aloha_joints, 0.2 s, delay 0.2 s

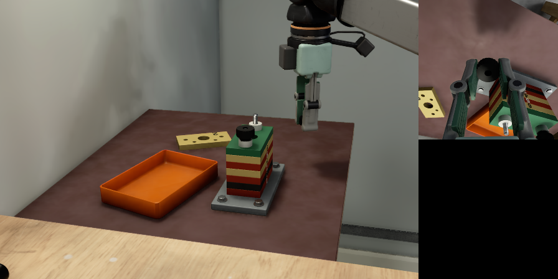R joints 42 101 149 149 0 -100 -69, 601 -503 94, 0 0 -100, -44 90 0, 25. Torso joints 513. Base. Camera 490 371 399, 29 -89 -36, -95 -30 -3
[0.741, 1.755, 0.149, 0.149, 0.002, -1.751, -1.198, 0.26, 0.513, 0.000, 0.000, 0.000]

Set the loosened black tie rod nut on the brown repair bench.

[0.764, 1.673, 0.144, 0.144, 0.000, -1.670, -0.495, 0.20, 0.513, 0.000, 0.000, 0.000]
